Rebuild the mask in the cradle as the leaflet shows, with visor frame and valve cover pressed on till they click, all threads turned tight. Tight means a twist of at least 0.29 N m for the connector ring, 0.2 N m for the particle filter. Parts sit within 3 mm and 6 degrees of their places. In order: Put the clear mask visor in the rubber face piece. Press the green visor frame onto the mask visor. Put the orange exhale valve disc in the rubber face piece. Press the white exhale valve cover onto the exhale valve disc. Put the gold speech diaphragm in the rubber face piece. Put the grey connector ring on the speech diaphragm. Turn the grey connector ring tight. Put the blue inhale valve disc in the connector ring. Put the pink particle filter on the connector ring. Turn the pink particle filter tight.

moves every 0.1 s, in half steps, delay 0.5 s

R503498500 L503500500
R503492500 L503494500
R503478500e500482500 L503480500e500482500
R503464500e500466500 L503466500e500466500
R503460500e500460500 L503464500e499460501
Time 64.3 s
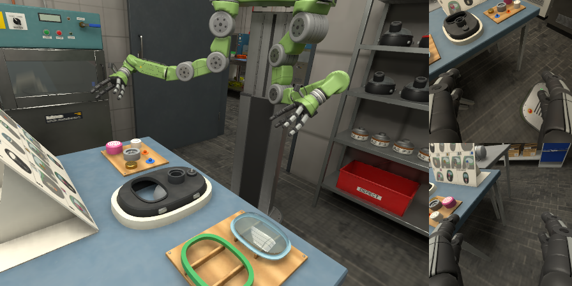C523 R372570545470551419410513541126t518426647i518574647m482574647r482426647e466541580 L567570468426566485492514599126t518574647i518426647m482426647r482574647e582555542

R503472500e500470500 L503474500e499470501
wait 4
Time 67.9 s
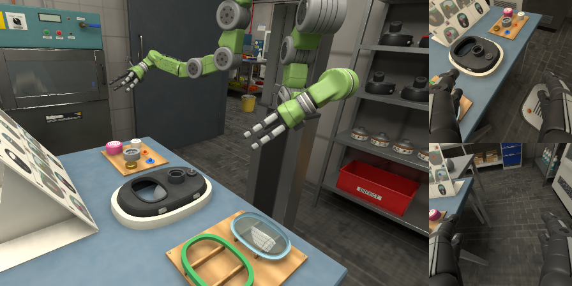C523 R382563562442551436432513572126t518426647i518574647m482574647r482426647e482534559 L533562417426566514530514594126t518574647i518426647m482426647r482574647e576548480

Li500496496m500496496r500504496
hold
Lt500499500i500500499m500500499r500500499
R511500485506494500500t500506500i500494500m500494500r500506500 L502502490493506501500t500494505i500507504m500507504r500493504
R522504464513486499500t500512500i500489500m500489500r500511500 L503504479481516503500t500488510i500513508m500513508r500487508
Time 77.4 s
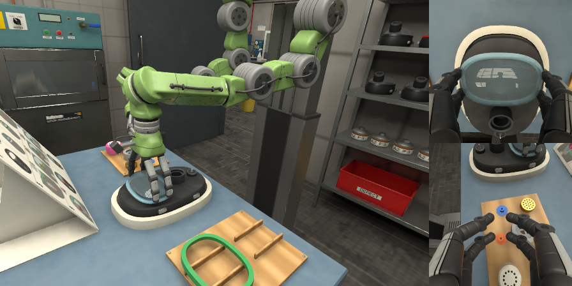C523 R440588462536573442415500447017t518483647i518517647m482517647r482483647e490540525 L462590390500600499434501575124t519572646i518431648m482432648r482571647e530525429

Lt499496501i500510502m500510502r500486503
Lt500499500i500500501m500500501r500500501
Lt500501500i500499500m500499500r500501500
Lt500501500i500499500m500499500r500501500
Lt500502501i500499500m500498500r500501500
Lt500502500i500498499m500497499r500502499
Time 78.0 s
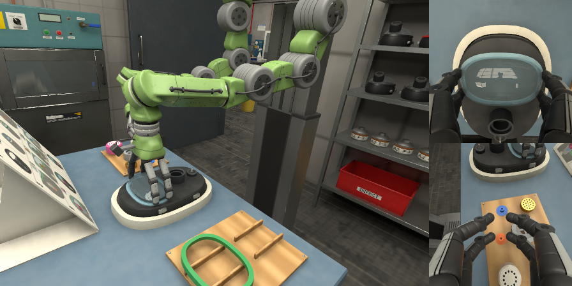C523 R440588462536573442415500447017t518483647i518517647m482517647r482483647e490540525 L462592390500600499434501575126t519573646i518430648m482431648r482572647e529526429

Lt500508496i500491495m500491495r500508495
Lt500512492i500485491m500486491r500513491
Lt500515490i500482489m500483489r500516489
Lt500509493r500511493
hold
Lm500497498
hold
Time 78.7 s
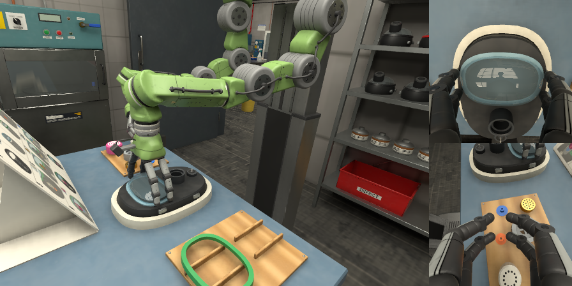C523 R440588462536573442415500447017t518483647i518517647m482517647r482483647e490540525 L462592390500600499434501575126t519580644i518424645m482424645r482578644e529526429

hold
L503484500
L503460500
L518448481
L545456452
L568472429
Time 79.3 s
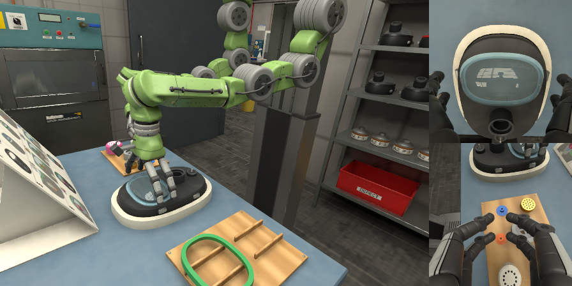C523 R440588462536573442415500447017t518483647i518517647m482517647r482483647e490540525 L462592390500600499434501575126t519591635i518409635m482409635r482591636e529526429

L576484417
L576494417
L576498414501498499500
L576500417
L576498417
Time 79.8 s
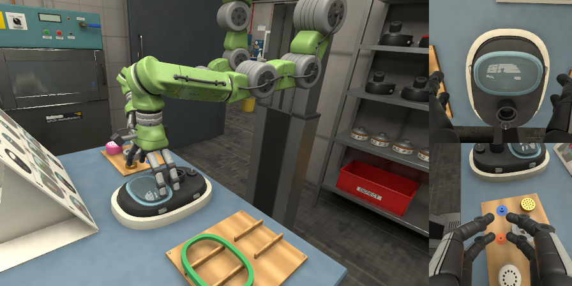C523 R440588462537573442415500447017t518483647i518517647m482517647r482483647e490540525 L466584385499600498434501575126t519591635i518409635m482409635r482591636e532523427

L577500418
L577504418
L571516421500500500500
L565532426
L552546444
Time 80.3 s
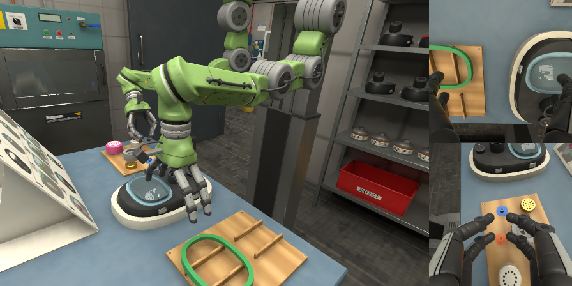C523 R440588462536573442415500447017t518483647i518517647m482517647r482483647e490540525 L485582363500600500434500575126t519591635i518409635m482409635r482591636e540522418

L532550469
L512538489
L504518499
hold
L501498504
